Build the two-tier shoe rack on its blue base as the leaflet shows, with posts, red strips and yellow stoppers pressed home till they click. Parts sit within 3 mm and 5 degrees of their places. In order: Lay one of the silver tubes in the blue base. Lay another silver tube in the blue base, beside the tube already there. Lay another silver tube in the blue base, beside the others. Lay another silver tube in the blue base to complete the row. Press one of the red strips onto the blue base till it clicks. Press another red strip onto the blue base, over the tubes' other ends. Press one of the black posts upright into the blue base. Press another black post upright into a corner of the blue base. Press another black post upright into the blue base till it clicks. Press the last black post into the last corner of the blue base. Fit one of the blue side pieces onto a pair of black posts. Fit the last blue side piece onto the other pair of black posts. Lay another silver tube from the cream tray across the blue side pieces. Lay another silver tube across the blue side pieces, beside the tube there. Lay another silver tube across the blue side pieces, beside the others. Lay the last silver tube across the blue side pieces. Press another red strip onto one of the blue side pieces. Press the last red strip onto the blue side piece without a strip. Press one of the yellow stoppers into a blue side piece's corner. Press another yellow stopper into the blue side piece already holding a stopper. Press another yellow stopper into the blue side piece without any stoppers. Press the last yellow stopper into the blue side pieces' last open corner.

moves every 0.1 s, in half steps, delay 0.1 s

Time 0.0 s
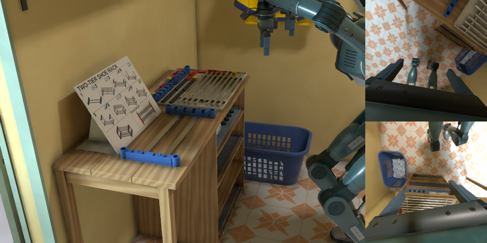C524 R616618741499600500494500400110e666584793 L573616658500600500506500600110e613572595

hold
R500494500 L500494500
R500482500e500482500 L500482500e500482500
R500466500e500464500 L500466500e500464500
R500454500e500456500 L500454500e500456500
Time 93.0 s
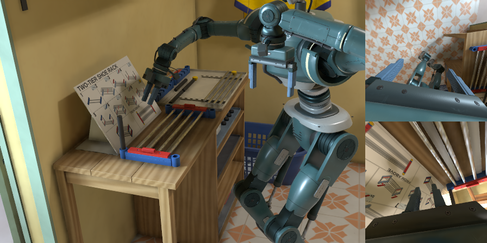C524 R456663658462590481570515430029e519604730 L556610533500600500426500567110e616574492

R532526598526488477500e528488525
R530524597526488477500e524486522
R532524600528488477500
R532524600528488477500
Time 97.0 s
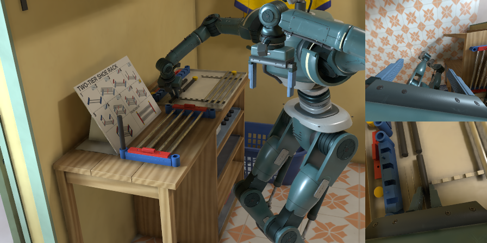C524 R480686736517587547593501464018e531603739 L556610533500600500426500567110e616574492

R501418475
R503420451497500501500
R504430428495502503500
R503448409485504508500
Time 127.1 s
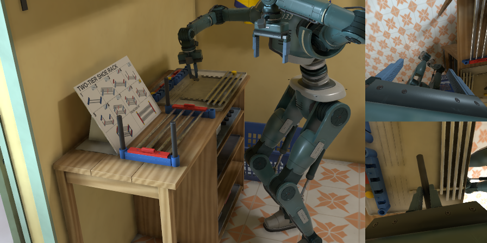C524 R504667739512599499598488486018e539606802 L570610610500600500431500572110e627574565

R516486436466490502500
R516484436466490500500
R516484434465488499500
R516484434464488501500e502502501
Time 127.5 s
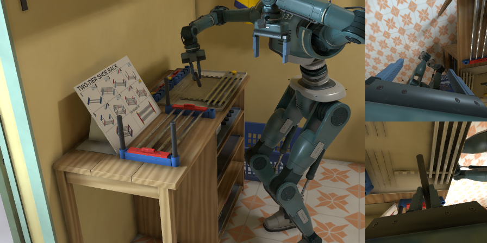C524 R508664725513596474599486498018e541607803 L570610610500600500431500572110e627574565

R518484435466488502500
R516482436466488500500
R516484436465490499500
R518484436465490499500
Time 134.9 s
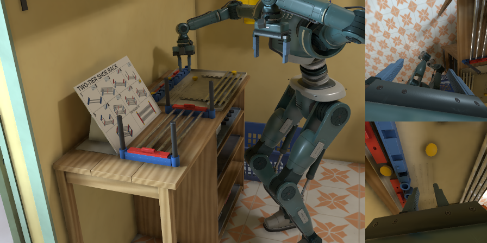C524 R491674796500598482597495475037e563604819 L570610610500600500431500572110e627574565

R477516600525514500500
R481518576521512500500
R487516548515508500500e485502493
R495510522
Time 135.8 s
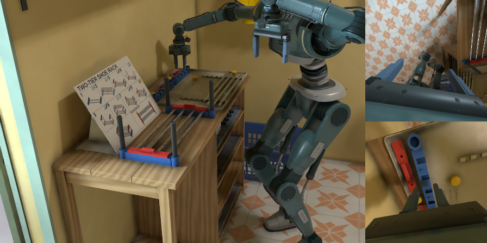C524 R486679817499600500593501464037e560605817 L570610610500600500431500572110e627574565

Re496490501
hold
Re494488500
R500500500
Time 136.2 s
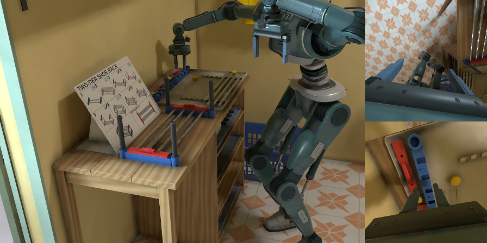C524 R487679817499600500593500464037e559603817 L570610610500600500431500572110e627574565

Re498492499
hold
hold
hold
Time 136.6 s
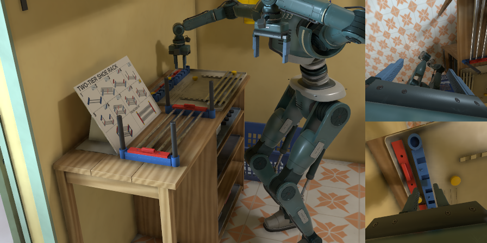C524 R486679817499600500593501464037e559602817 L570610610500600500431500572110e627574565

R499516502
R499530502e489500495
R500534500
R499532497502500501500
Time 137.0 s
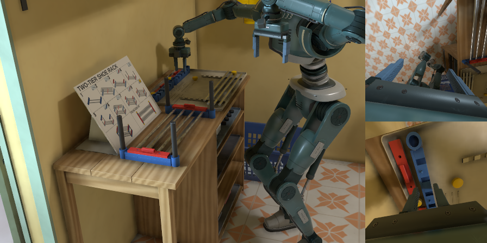C524 R486684817499600500593501464037e557603816 L570610610500600500431500572110e627573565

R500530500
R499522502
R500512500
hold
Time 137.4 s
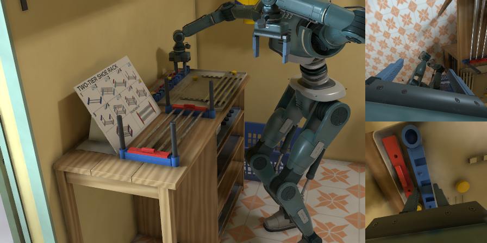C524 R486689817499600501593501464037e555604815 L570610610500600500431500572110e627573565

hold
R500500500500500500482
hold
hold
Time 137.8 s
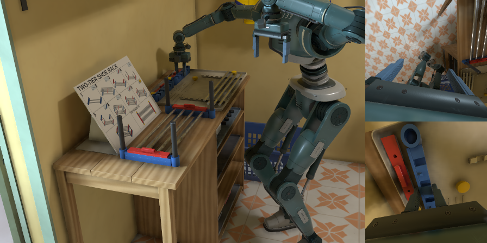C524 R486689817499600501593501464028e556604815 L570610610500600500431500572110e627573565

hold
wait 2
R500480500
R501458498
R500438492
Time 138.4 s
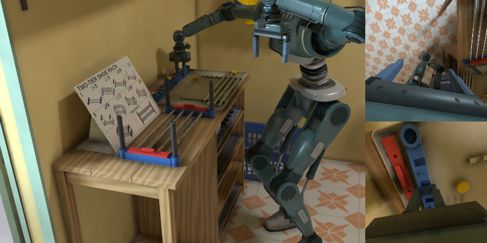C524 R486686817499600501593501464027e557603816 L570610610500600500431500572110e627573565

R502426480
R506424456500502500500
R510430436501506498500
R509444425499518497500
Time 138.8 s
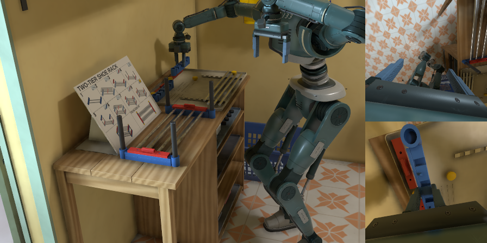C524 R487670810499600501593501463027e561600818 L570610610500600500431500572110e627573565

R509458423498530499500
R509466419500534500500
R509470417500536500500
R509474417498536499500
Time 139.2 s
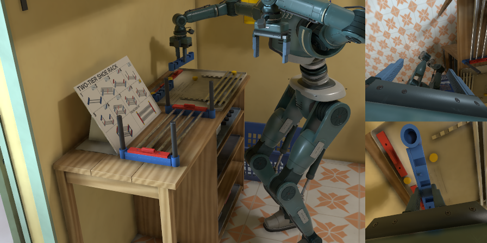C524 R489661792499600501583501444027e559599817 L570610610500600500431500572110e627573565

R510478415498536499500
R512480416498536499500e473492485 Le502500501
R510480415500536500500
R510480415500536500500
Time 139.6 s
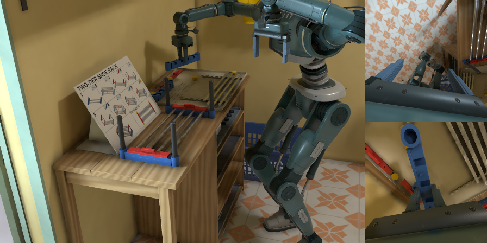C524 R492656773499600500564501423027e553598814 L570610610500600500431500572110e627573565

R510482415500536500500
R509482417498536499500
R512480416498536499500
R512482416500536500500e459490462
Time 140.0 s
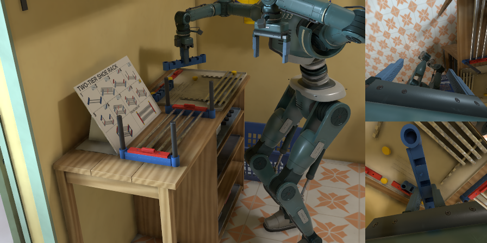C524 R494652755500600500541500409027e545597808 L570610610500600500431500572110e627573565

R510482415500536500500e458486460
R510480415498536499500
R510480415498536499500
R510480415500536500500
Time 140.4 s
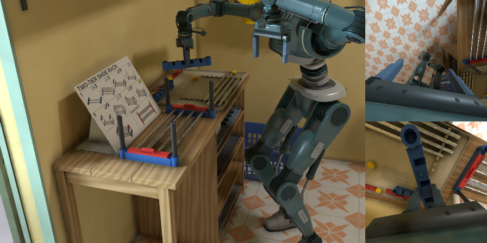C524 R496648736500600500514500401027e535595798 L570610610500600500431500572110e627573565

R510482415500536500500
R509480417500536500500
R509480417500536500500
R511482418498536499500e468484434
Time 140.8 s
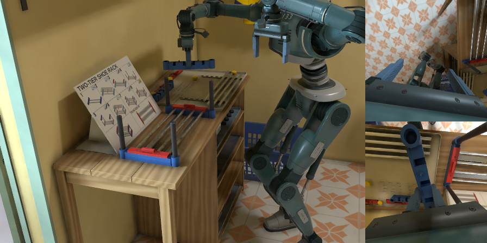C524 R499643717500600500487500401027e526593784 L570610610500600500431500572110e627573565

R510484421498534499500e474484437
R506486441500526500500e481488448
R506490460500516500500
R502494480499508502500
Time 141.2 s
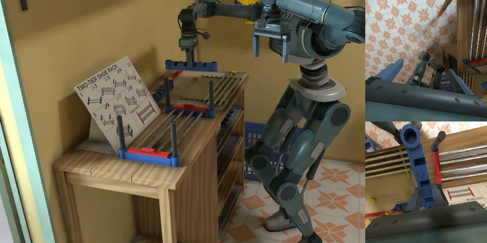C524 R501640702501600500465500406027e522591772 L570610610500600500431500572110e627574565

hold
R500500500
hold
R499500497
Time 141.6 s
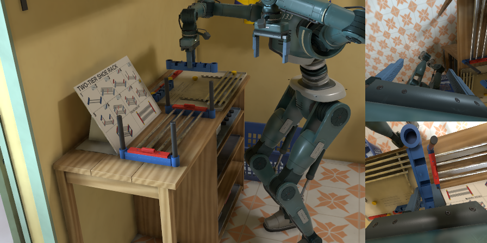C524 R501640700500600499463499407027e522590772 L570610610500600500431500572110e627574565

R491502481
R485504460
R483512453
R483520459498500499500
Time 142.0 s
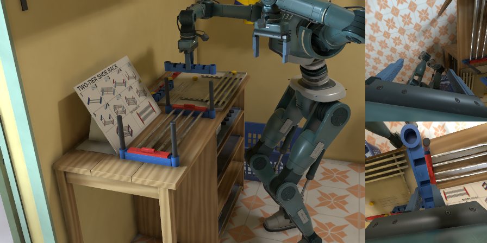C524 R498641693500600500463500407027e520591764 L570610610500600500431500572110e627574565

R489526476
R496526492
R501524498
R500522500
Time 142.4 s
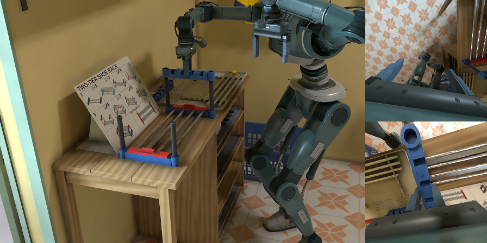C524 R497647689500600499463499407027e519594762 L570610610500600500431500572110e627574565

R500514500
R500504500
hold
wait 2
R500508500
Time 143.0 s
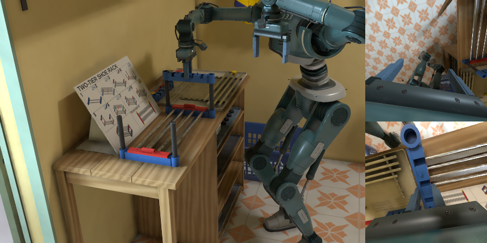C524 R497649689500600499463499407027e519595762 L570610610500600500431500572110e627574565

R500516500
R500518500
R500514500
R500508500
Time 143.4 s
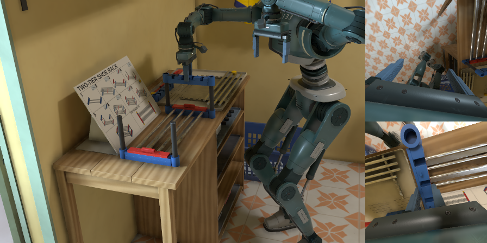C524 R497652689500600499463499407027e519597762 L570610610500600500431500572110e627574565

hold
hold
R500502500501500498510
hold
hold
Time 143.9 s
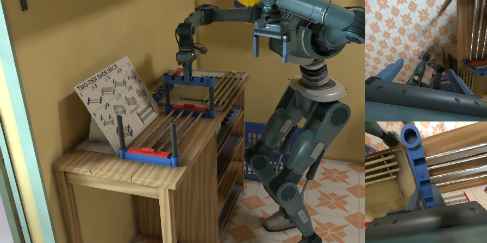C524 R497652689500600499463499407033e519597761 L570610610500600500431500572110e627574565

hold
R500496500
R500478500
R499458504e501472503
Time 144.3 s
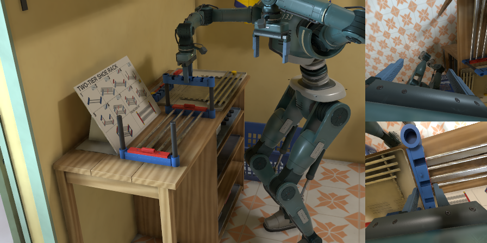C524 R497652689501600499463500407037e519596761 L570610610500600500431500572110e627574565

R492442520
R482440538500498500500
R473462554500488500500
R470492564500478500500
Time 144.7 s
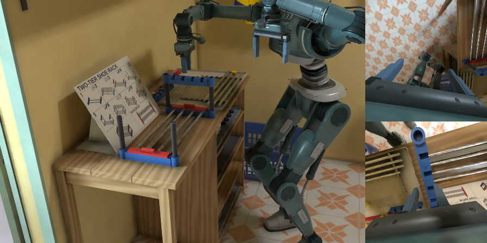C524 R494640695500600499465499406037e521591767 L570610610500600500431500572110e627574565

R470510562500470500500
R472518556500464500500
R473522554500462500500
R475524553500464500500
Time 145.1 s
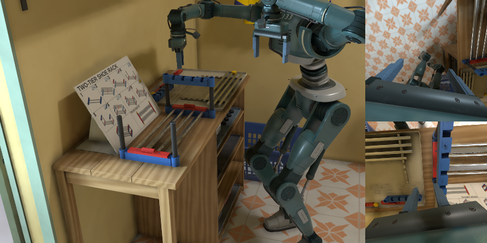C524 R487642709501600499489499401037e523593776 L570610610500600500431500572110e627574565

R475526553500464500500e510508528
R475528553502462501500e511508526
R476530551501462503500e511506524
R476532549500464500500
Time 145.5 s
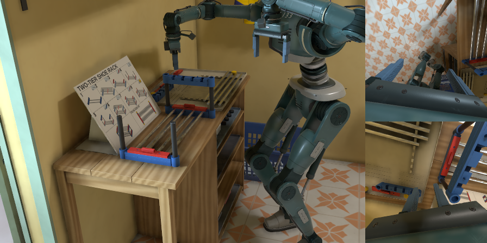C524 R482648721500600500517500401037e526595782 L570610610500600500431500572110e627573565

R474528550500464500500
R474530550500464500500
R476530551500462500500
R476532549499462502500
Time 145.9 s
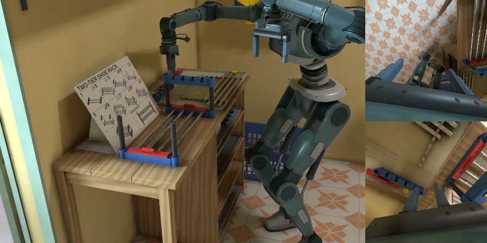C524 R476655732501600500544500410037e528598786 L570610610500600500431500572110e627574565

R476532549499464502500
R477534547500464500500
R477534547502464501500
R477536547502462501500
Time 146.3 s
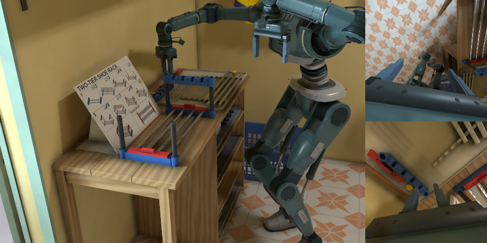C524 R471662743500600500567500426037e529602789 L570610610500600500431500572110e627574565

R477538545500462500500
R478542543500464500500
R482544538499464502500e500510500
R485544533499466502500
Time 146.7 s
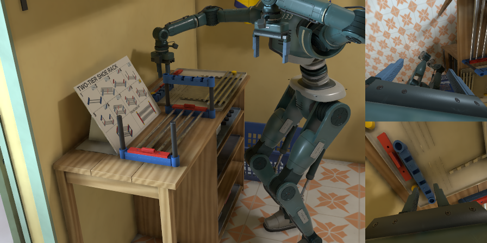C524 R466671753500600500585500447037e530605789 L570610610500600500431500572110e627573565

R489536522500472500500
R495528509500482500500
R497516501502492501500
R499504502
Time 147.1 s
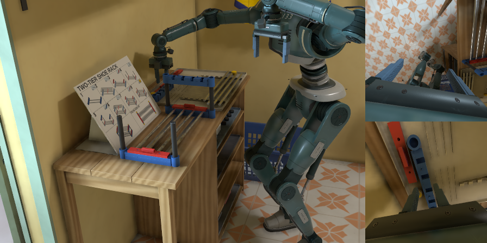C524 R464679757500600500593500464037e530607788 L570610610500600500431500572110e627573565

hold
R500500500500500500500
R500500500
R500502500
R500514500
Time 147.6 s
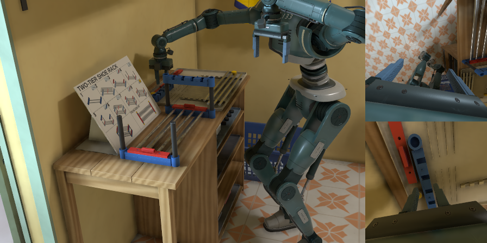C524 R464679757500600501593500464037e530607788 L570610610500600500431500572110e627573565

R500528500
R500534500
R500532500
R500528500
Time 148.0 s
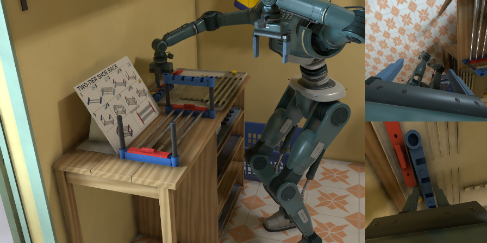C524 R464686757500600501593500464037e529610787 L570610610500600500431500572110e627573565

R500522500
R500512500
hold
hold
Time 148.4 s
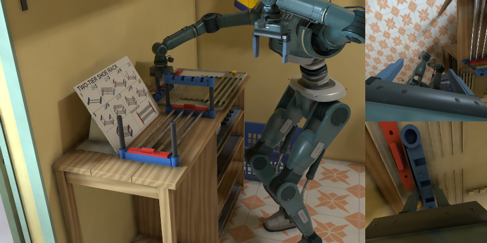C524 R464689757500600501593500464037e529612786 L570610610500600500431500572110e627573565

R500500500500500500481
hold
hold
hold
hold
